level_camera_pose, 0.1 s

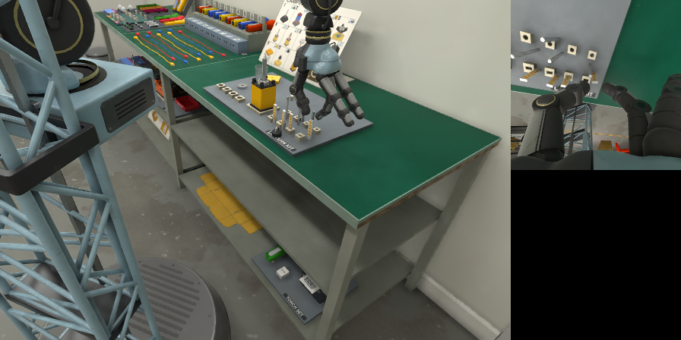R 164 383 792, 5 100 -6, 72 -8 -69, 20, tips 0 -23 175, 30 122 159, 0 21 178, -30 125 157. Camera 1288, 1 60 80, 100 -2 0
R541596448505600494572492431020t500500500i500500500m500500500r500500500

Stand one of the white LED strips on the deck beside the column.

R541599448506600494572492431019i500504497
